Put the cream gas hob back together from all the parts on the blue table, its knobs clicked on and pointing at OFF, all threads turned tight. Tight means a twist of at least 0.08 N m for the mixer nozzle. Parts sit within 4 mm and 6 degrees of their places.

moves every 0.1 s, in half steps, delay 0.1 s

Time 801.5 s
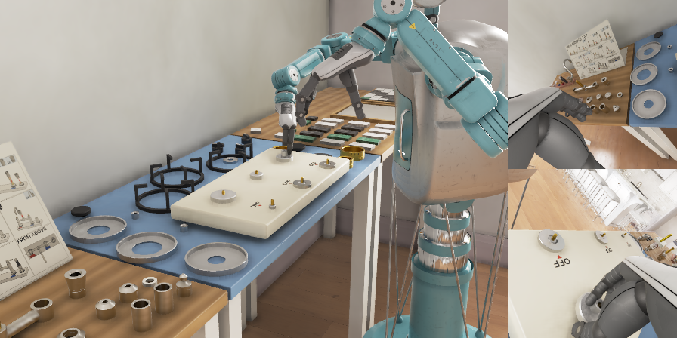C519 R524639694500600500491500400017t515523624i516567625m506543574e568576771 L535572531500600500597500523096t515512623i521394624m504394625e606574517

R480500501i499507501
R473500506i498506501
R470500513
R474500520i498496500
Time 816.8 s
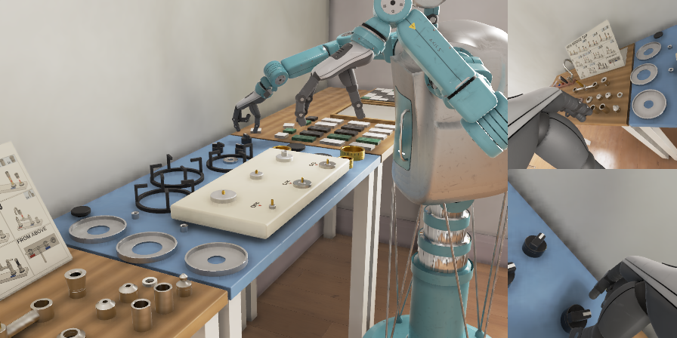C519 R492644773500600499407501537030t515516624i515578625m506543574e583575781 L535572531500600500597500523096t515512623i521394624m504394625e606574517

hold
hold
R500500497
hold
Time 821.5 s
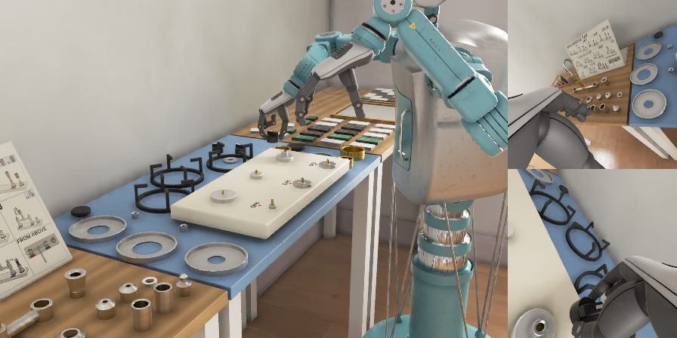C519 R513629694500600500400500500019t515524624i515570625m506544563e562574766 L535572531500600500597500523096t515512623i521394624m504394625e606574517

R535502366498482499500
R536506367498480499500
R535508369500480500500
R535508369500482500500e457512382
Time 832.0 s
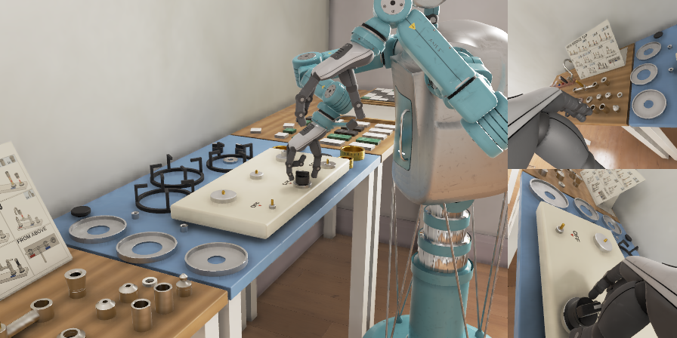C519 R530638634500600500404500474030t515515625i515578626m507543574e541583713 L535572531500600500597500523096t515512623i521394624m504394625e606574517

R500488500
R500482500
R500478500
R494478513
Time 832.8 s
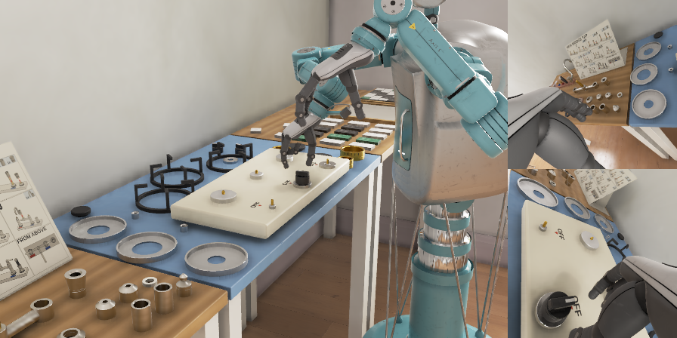C519 R526632644500600500403500475030t515515625i516578626m507543574e541580721 L535572531500600500597500523096t515512623i521394624m504394625e606574517

R454496619501504498500e532484615
R450496624501506498500e542482613
R450494624500506500500
R450496624500506500500
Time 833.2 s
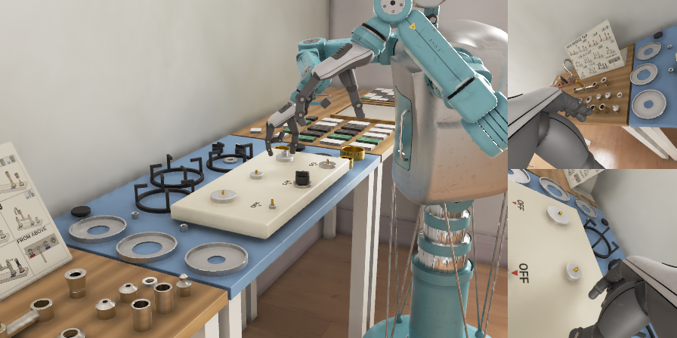C519 R516631669500600500402500478030t515515625i516578626m507543574e547576745 L535572531500600500597500523096t515512623i521394624m504394625e606574517

R451500627
R451506627500504500500e563488576
R450510624502506501500e561488567
R450512624502506501500e557494553
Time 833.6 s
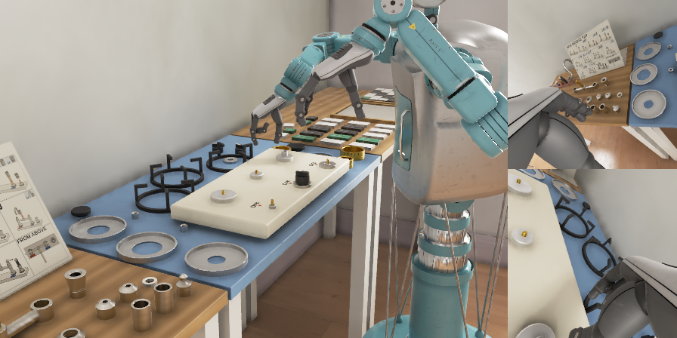C519 R504631699500600500402500482030t515515625i516578626m507543574e563573767 L535572531500600500597500523096t515512623i521394624m504394625e606574517

R450516624500506500500e551498542
R450520624500506500500e545500534
R452528622e534502525
R455534612500504500500e525506517
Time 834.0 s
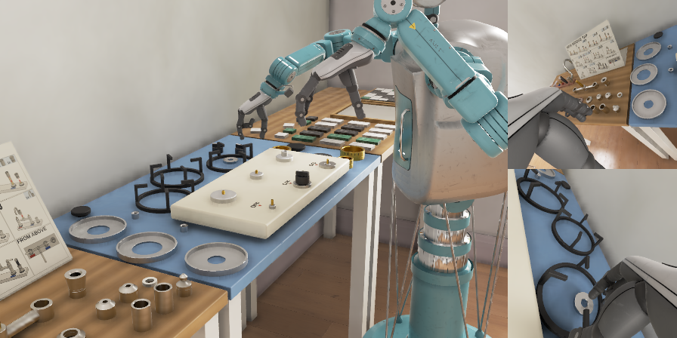C519 R495635721500600500401500485030t515515625i516578626m507543574e571573774 L535572531500600500597500523096t515512623i521394624m504394625e606574517

R463540598500504500500e512508508
R471536576502504501500
R478530555
R487518534
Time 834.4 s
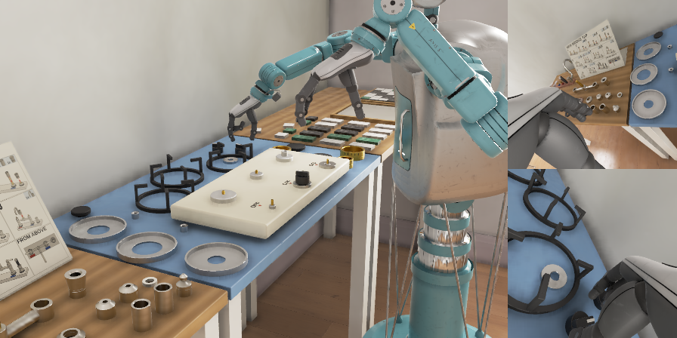C519 R487643741500600500401500488030t515515625i516578626m507543574e574575776 L535572531500600500597500523096t515512623i521394624m504394625e606574517

R492508515
hold
hold
hold
R501516498
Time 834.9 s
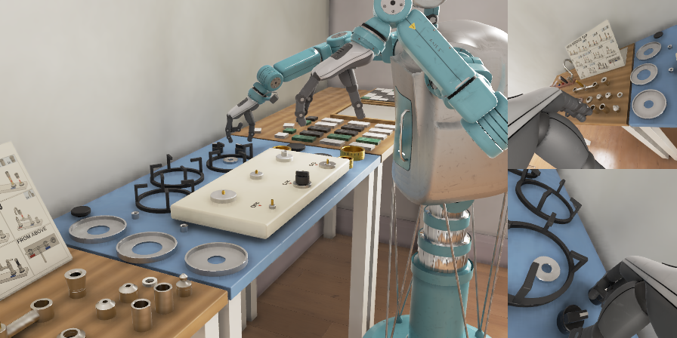C519 R487644743500600500401500488030t515515625i516578626m507543574e574575776 L535572531500600500597500523096t515512623i521394624m504394625e606574517

R501532498
R501536498
R500530500499502502500
R500522500
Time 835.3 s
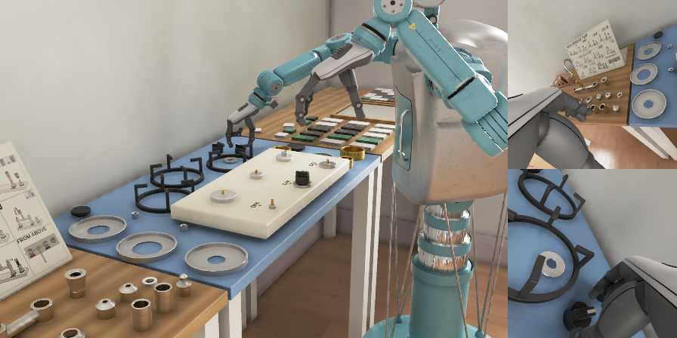C519 R487649743500600500401500488030t515515625i516578626m507543574e573577775 L535572531500600500597500523096t515512623i521394624m504394625e606574517

R500514500500500500500
R500508500
hold
hold
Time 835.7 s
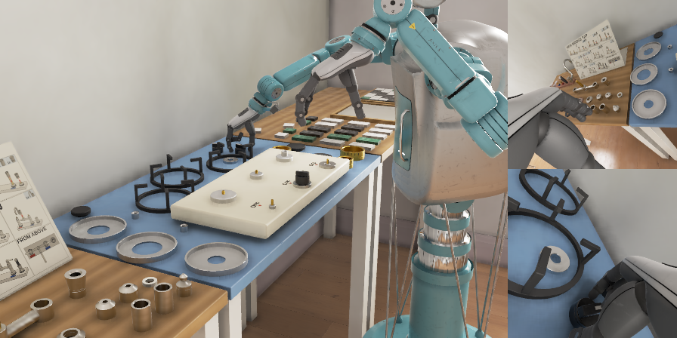C519 R487653743500600500401500488030t515515625i516578626m507543574e573579774 L535572531500600500597500523096t515512623i521394624m504394625e606574517

hold
Rt501506500i500494500
hold
Ri499494500
Rt500505500i500493500
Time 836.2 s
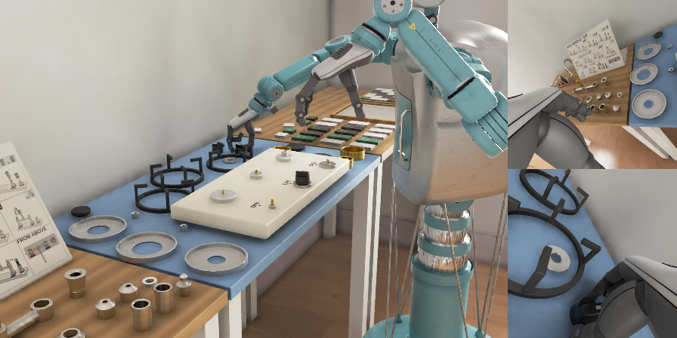C519 R487653743500600500401500488023t515520625i516573626m507543574e573579774 L535572531500600500597500523096t515512623i521394624m504394625e606574517

Rt500505500i500493500
Rt500501499i500497499
Rt500506498i500493498m500500499
Rt501511497i502489497m500500497
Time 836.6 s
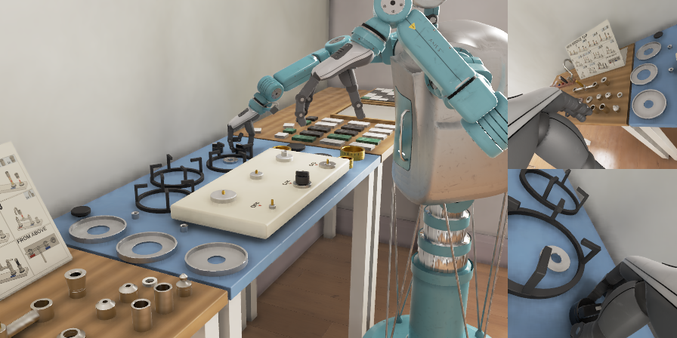C519 R487653743500600500401500488020t515521625i515569626m507543574e573579774 L535572531500600500597500523096t515512623i521394624m504394625e606574517

Rt501515497i502487497
Rm500500497
Ri501487497m500500497
Rm500500497
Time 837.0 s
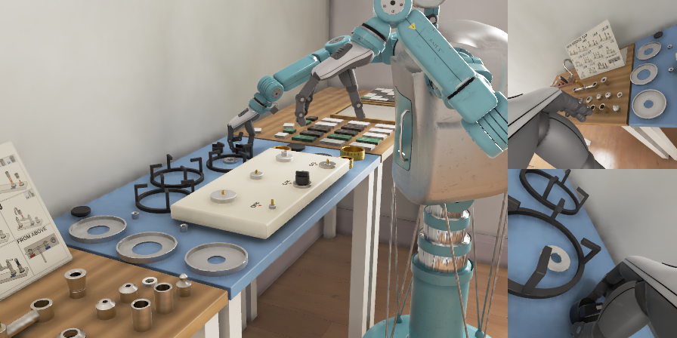C519 R487653743500600500401500488018t515523624i515569625m507544570e573579774 L535572531500600500597500523096t515512623i521394624m504394625e606574517

Rm500500497
hold
R500496500m500500497
R500492500
R510486504m500500497
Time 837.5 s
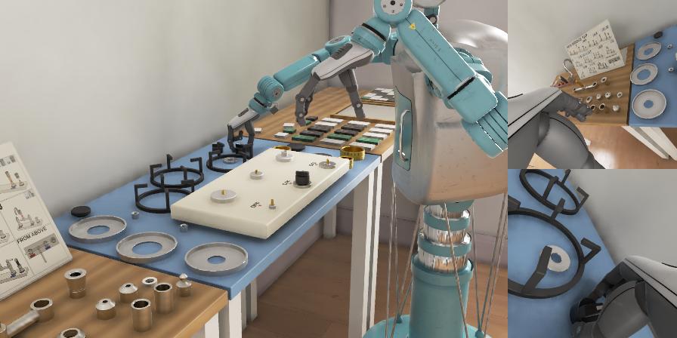C519 R487652743500600500401500488018t515523624i515569625m507544567e573579774 L535572531500600500597500523096t515512623i521394624m504394625e606574517

R525482508500496500500
R546474514500492500500
R566466518500490500500m500501499
R585458524498488499500
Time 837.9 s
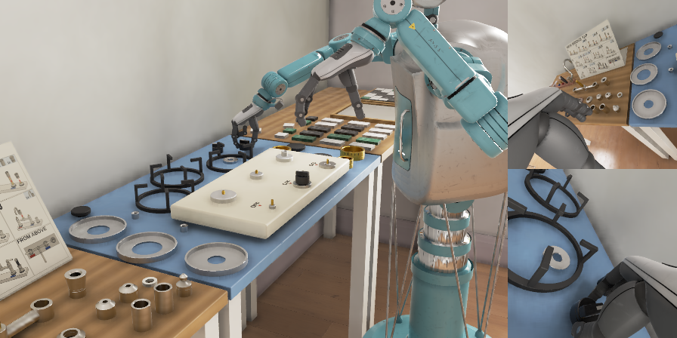C519 R492649745500600500401500486018t515523624i515569625m507544564e578577778 L535572531500600500597500523096t515512623i521394624m504394625e606574517

R600452529498484499500
R611450531500482500500
R618452532500482500500
R620460533500480497500
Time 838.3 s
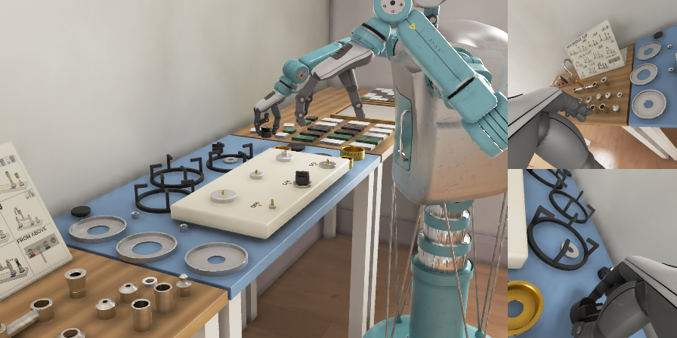C519 R515638751499600500403499474019t515523624i515569625m507545563e605570787 L535572531500600500597500523096t515512623i521394624m504394625e606574517

R621468534500480497500e631482505
R623474533498480499500
R623480533498480499500
R616488532500482497500
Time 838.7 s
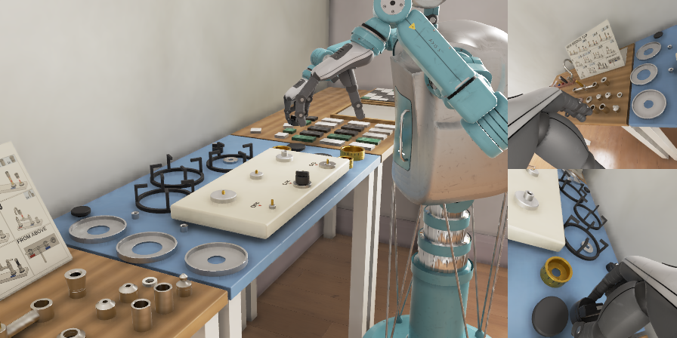C519 R537632757499600500407499463019t515523624i515569625m507545563e626567787 L535572531500600500597500523096t515512623i521394624m504394625e606574517

R603494528500484497500e602498465
R584496523498486499500e583502466
R562498517498490499500e559504472
R540498511498494499500e534498482
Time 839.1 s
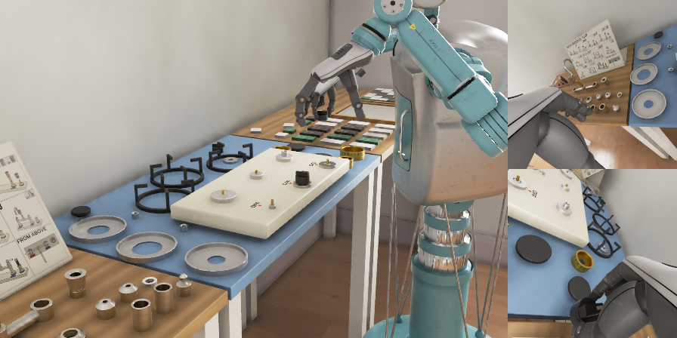C519 R558630763499600500412500452019t515523624i515569625m507545563e648566780 L535572531500600500597500523096t515512623i521394624m504394625e606574517

hold
R503500503
hold
hold
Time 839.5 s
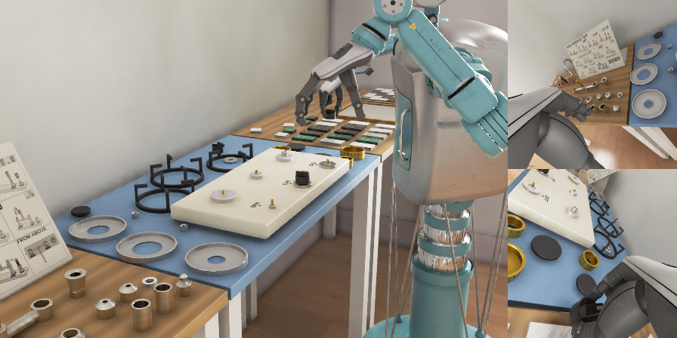C519 R564629764500600499414500450019t515523624i515569625m507545563e653565778 L535572531500600500597500523096t515512623i521394624m504394625e606574517

hold
B502504499
B504512496
B506521493
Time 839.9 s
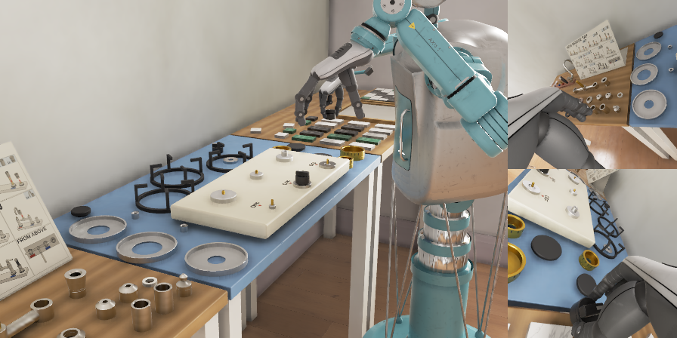C519 R563630763500600499413500450019t515523624i515569625m507545563e652565776 L533572530500600500597500523096t515512623i521394624m504394625e605574515

B508530490
B510538488
B512545485
B513551483
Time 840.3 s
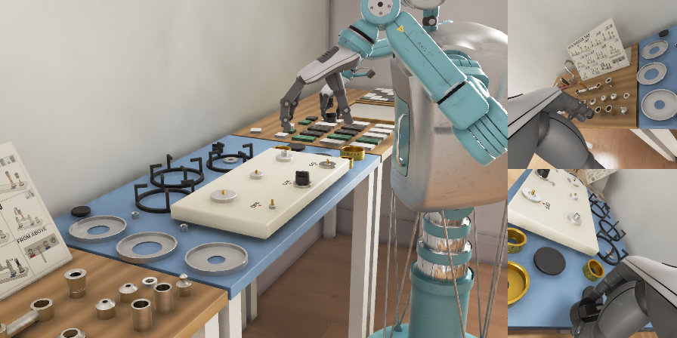C519 R563629752500600499412500453019t515523624i515569625m507545563e652565765 L526572520500600500598500520096t515512623i521394624m504394625e599574505

B515556482
B516560481
B518563479
B518565478
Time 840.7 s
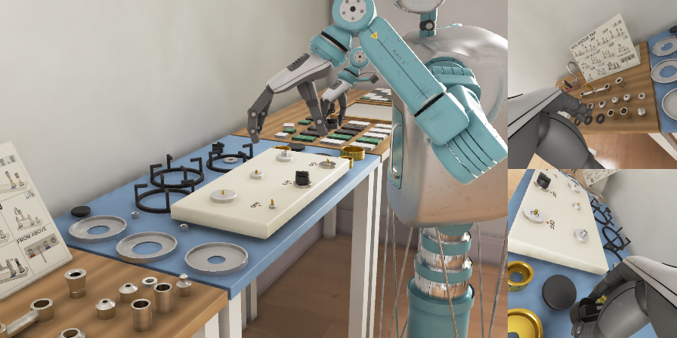C519 R561629730500600499409500458019t515523624i515569625m507545563e651565739 L511572501500600500599500514096t515512623i521394624m504394625e583574483

B518565478
B518565479
B518564479
B517562480
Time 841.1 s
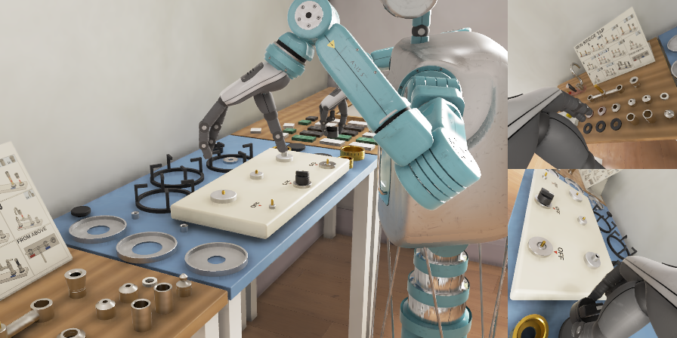C519 R558629706500600499407500464019t515523624i515569625m507545563e648565709 L492572481500600500600500508096t515512623i521394624m504394625e563574458

B516558481
B515553483
B513547484
B511541486
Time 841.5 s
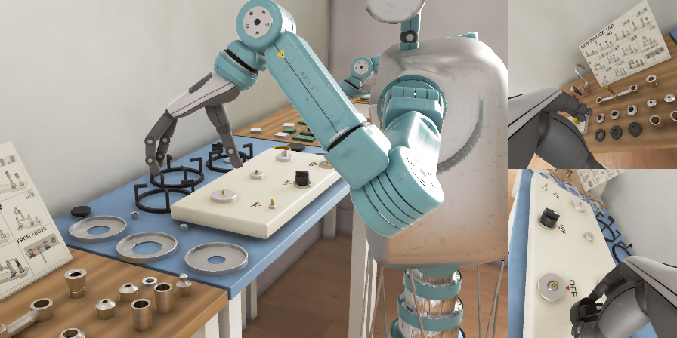C519 R554629685500600500405500469019t515523624i515569625m507545563e644565683 L475572464500600500600500502096t515512623i521394624m504394625e544574437

B509534489
B507526492
B504517494
B502508497
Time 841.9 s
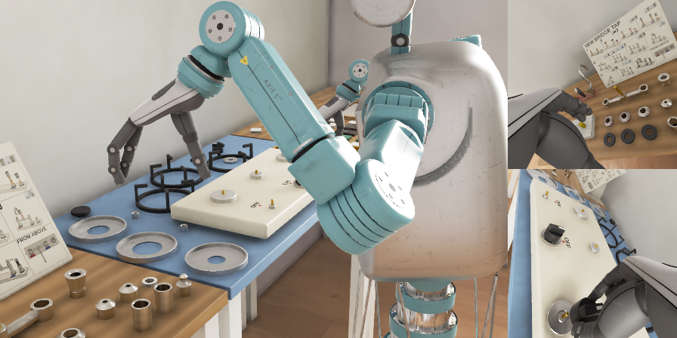C519 R550629674500600500404500473019t515523624i515569625m507545563e640565665 L465572455500600500600500499096t515512623i521394624m504394625e531574424

hold
hold
hold
hold
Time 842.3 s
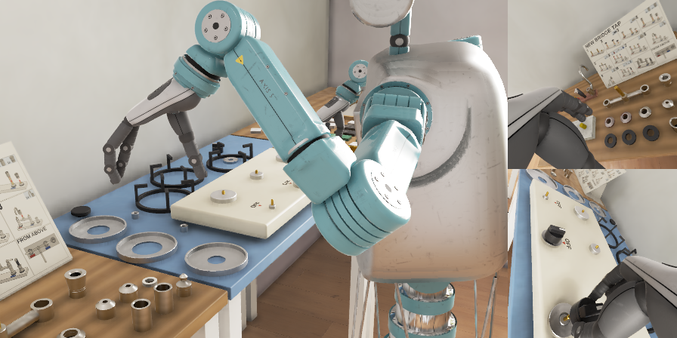C519 R551629674500600499404500473019t515523624i515569625m507545563e640565665 L465572455500600500600500499096t515512623i521394624m504394625e531574423

R500502497
R501518493500498500500
R502532489
R501532490503498500500
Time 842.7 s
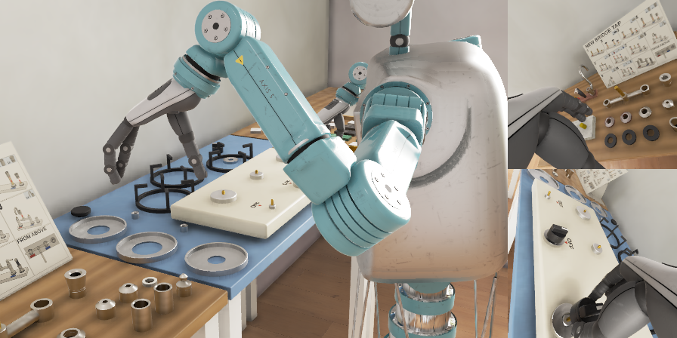C519 R551632673500600499404500472019t515523624i515569625m507545563e640565665 L465572455500600500600500499096t515512623i521394624m504394625e531574423

R500526497
R500520500500500500500
R502516501
R500512500
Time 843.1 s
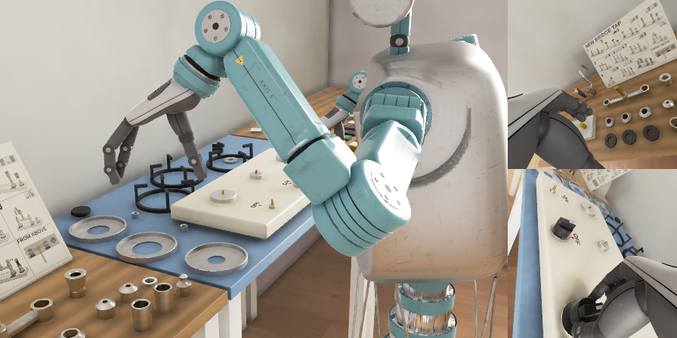C519 R551637672500600500404500472019t515523624i515569625m507545563e639565666 L465572455500600500600500499096t515512623i521394624m504394625e531574423

R500510500
R500508500
hold
Rt500512498i502486497
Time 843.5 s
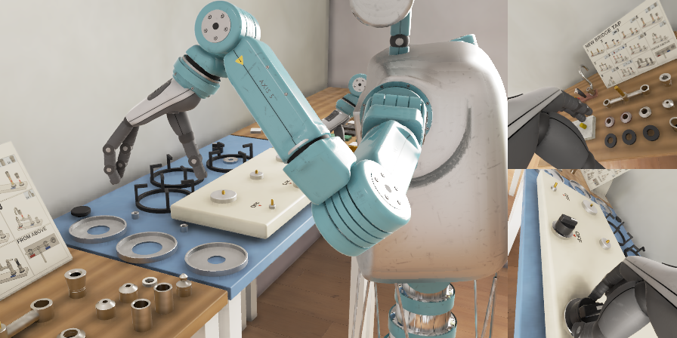C519 R551639672500600500404500472019t515523624i515569625m507545563e638566666 L465572455500600500600500499096t515512623i521394624m504394625e531574423

hold
hold
Rt500507499i501494499
R500500500t500501500i500501500
Rt501500500i500501500
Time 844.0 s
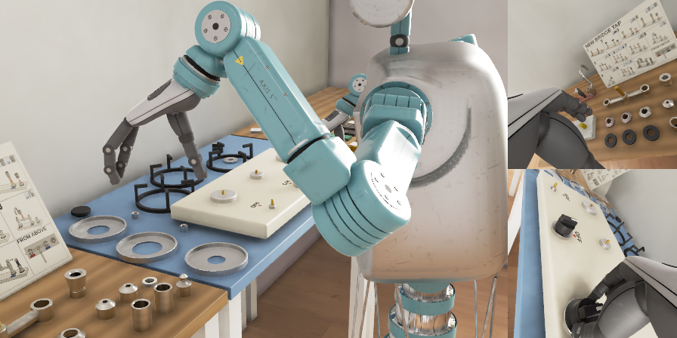C519 R551639672500600500404500472020t515521624i515569626m507545563e638566666 L465572455500600500600500499096t515512623i521394624m504394625e531574423

Rt501499500i500502500
Rt500498500i500502500
Rt500497500i500503500
Rt500493500i500508500m500499504
Rt500495500m500499507
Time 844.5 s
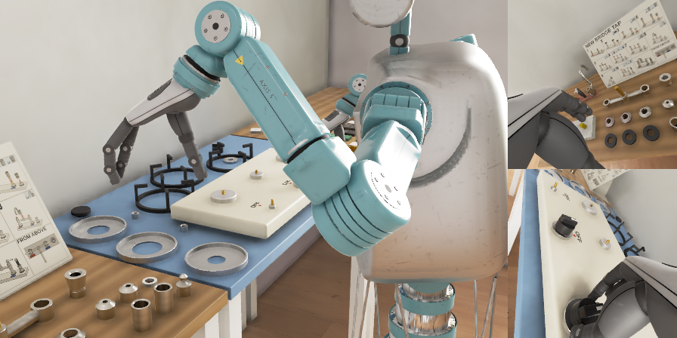C519 R551639672500600500404500472025t515519625i515573626m507545563e638566666 L465572455500600500600500499096t515512623i521394624m504394625e531574423

Rt500498500i500504500m500498507
Rm499500506
Rm499500504
Rm500501503
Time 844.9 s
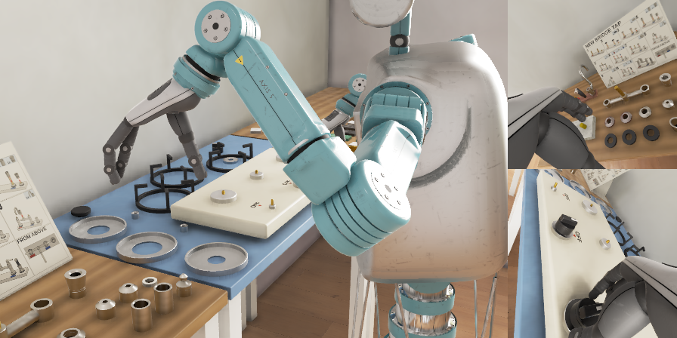C519 R551639672500600500404500472030t515515625i515578626m506543572e638566666 L465572455500600500600500499096t515512623i521394624m504394625e531574423

hold
R500498500
R500492500
R501484498
R501474498
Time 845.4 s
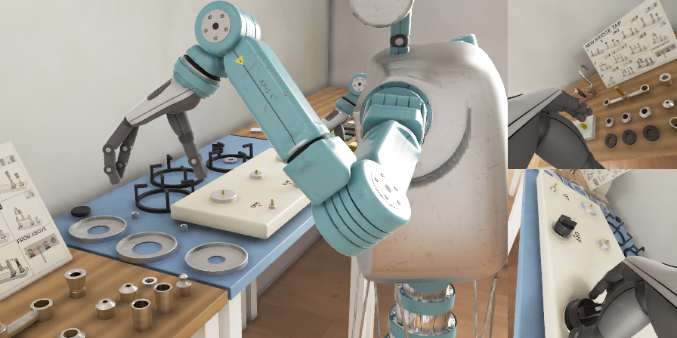C519 R551638672500600500404500472031t515515625i515578626m507544574e638565666 L465572455500600500600500499096t515512623i521394624m504394625e531574423

R500464503
R502468504
hold
R500496500
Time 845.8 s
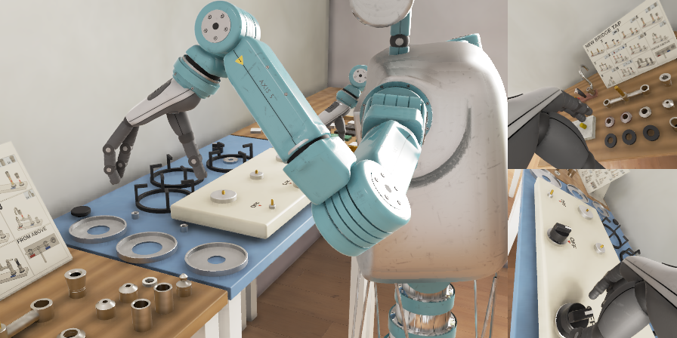C519 R551632672500600500404500471031t515515625i515578626m507544574e640564665 L465572455500600500600500499096t515512623i521394624m504394625e531574423

hold
hold
R516498506t500502500i500498500e515510486
R532496512e524508476
R536496513
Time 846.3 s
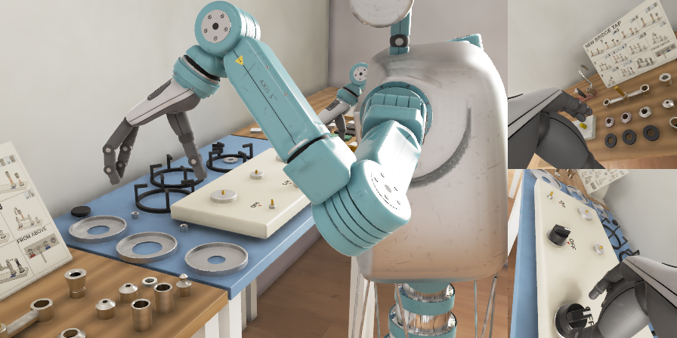C519 R552631673500600500404500471030t515516625i515578626m507544574e641565664 L465572455500600500600500499096t515512623i521394624m504394625e531574423

R529500509
R517508504
R507514501
R502518501
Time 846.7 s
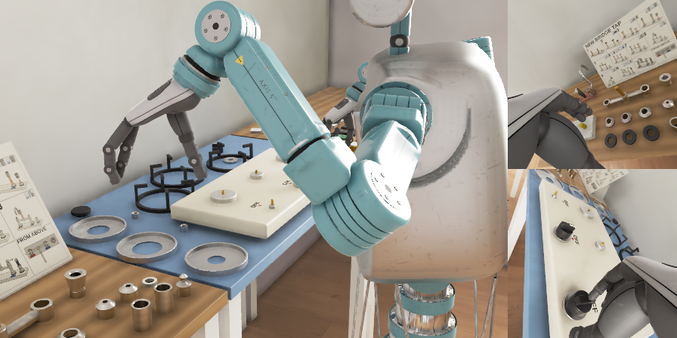C519 R558631675500600500404500472028t515517625i515576626m507544574e645566660 L465572455500600500600500499096t515512623i521394624m504394625e531574423

R502526501
R502534501i500501500
R503538503
R506538502i501504501
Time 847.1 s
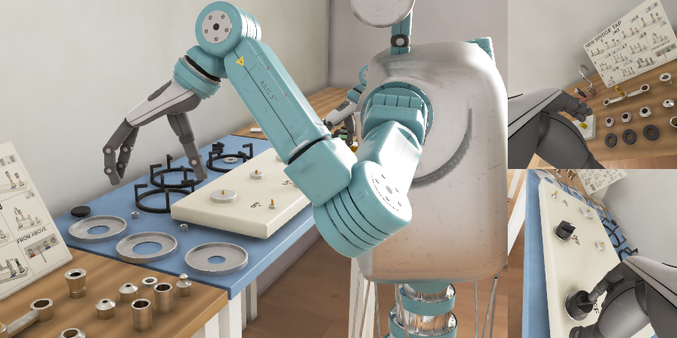C519 R557633674497600500404497472026t515517625i515573624m507544574e645567660 L465572454500600500600500499096t515512623i521394624m504394625e531574423

R507534504
R507522504i501506502
R506510502i500507503
R504500501
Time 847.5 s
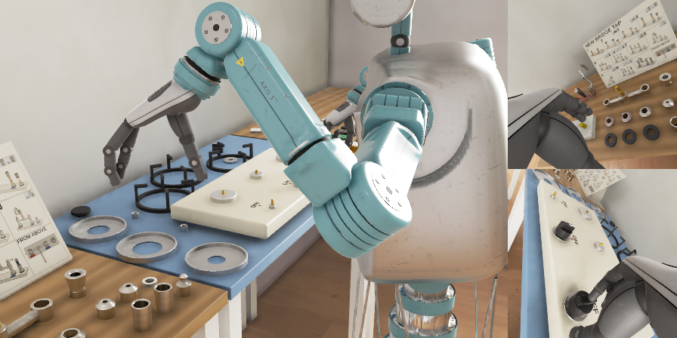C519 R557633674496600499404496472027t515517625i515574624m507544574e645567659 L465572455500600500600500499096t515512623i521394624m504394625e531574423

R501494498i500506502
R490494496
R477494493i500501500
R465498491i500497499
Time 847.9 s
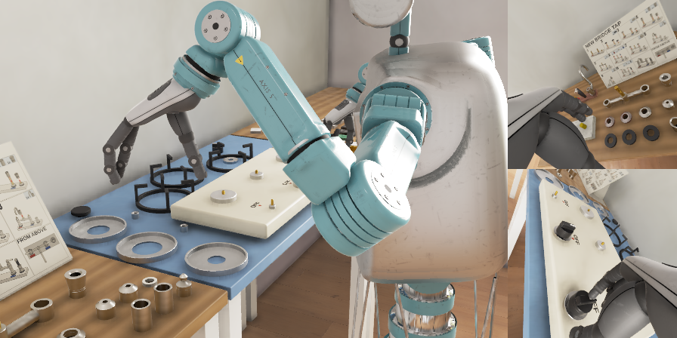C519 R557632674499600500404499472030t515517625i515580627m507544574e644565660 L465572455500600500600500499096t515512623i521394624m504394625e530574423

R464506490
R475522492i500497499e479506521
R490536496e485512514
R499536502
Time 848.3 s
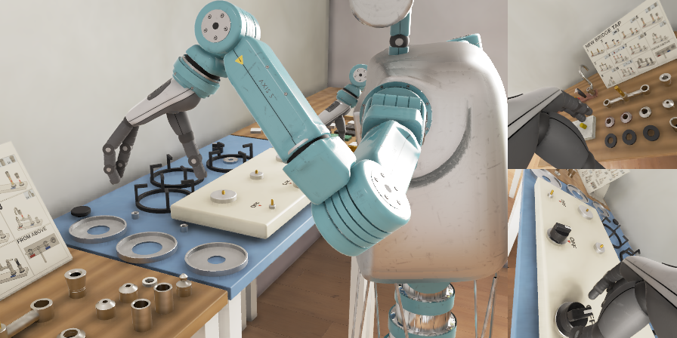C519 R551634672500600500404500471028t515517625i515577626m507544574e639566666 L465572455500600500600500499096t515512623i521394624m504394625e531574423

R502530501
R501518498
hold
hold
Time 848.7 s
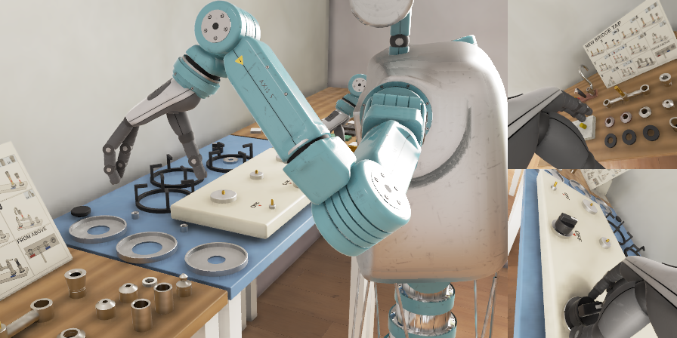C519 R551639672500600500404500471028t515517625i515576625m507544574e638566666 L465572455500600500600500499096t515512623i521394624m504394625e531574423

hold
Rt500505500i500495500
hold
Rt500505500i500495500
Rt500505500i500495500
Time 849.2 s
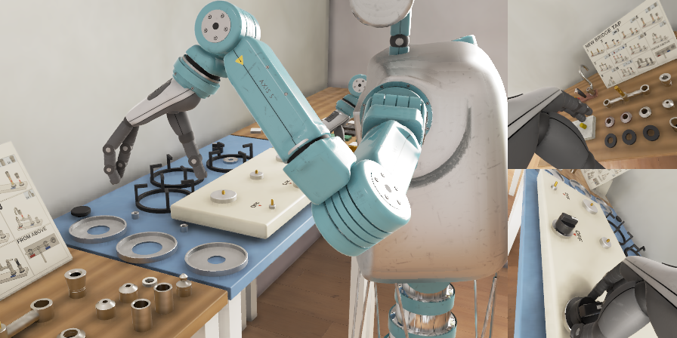C519 R551639672500600500404500471022t515521625i515572625m507544574e638566666 L465572455500600500600500499096t515512623i521394624m504394625e531574423

Rt500499500i500495500
Rt500502499i500498499
Rt500503499i500498499m500500499
Rm500500498
Rm500500497
R499496502
R499494502
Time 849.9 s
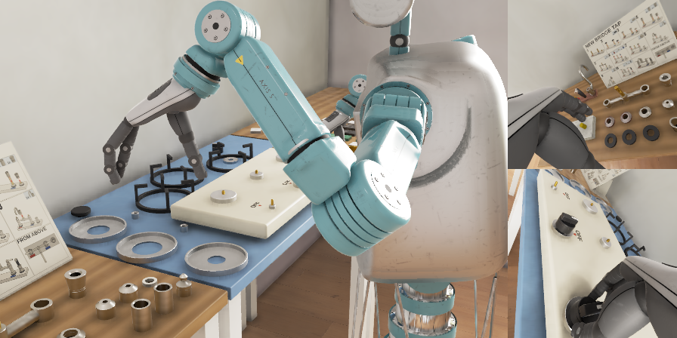C519 R551639672500600500404500472020t515522624i515570625m507544572e638566666 L465572455500600500600500499096t515512623i521394624m504394625e531574423

R499492502
R500492500
hold
hold
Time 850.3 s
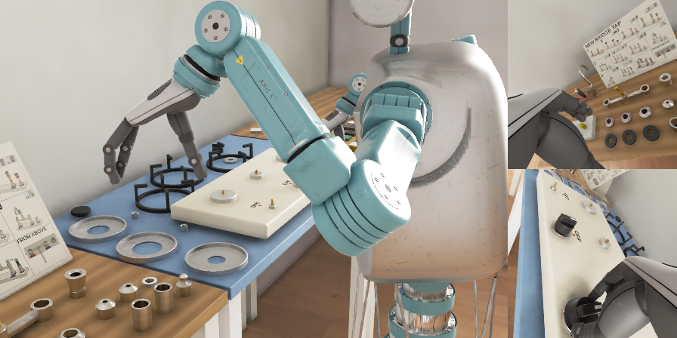C519 R551638672500600500404500472021t515522624i515571625m507544571e638566666 L465572455500600500600500499096t515512623i521394624m504394625e531574423

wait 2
Rt500501500i500499500
Rt500499500i500501500
Rt500499500i500502500
R500498500t500498500i500502500
Rt500497500i500503500
Rt500495500i500505500m500500501
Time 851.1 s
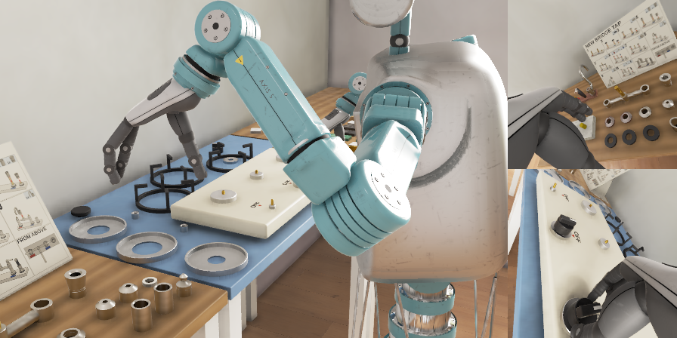C519 R551638672500600500404500472023t515520624i515573625m507544571e638566666 L465572455500600500600500499096t515512623i521394624m504394625e531574423

Rt500497500m500500502
Rt500498500m500500503
hold
hold
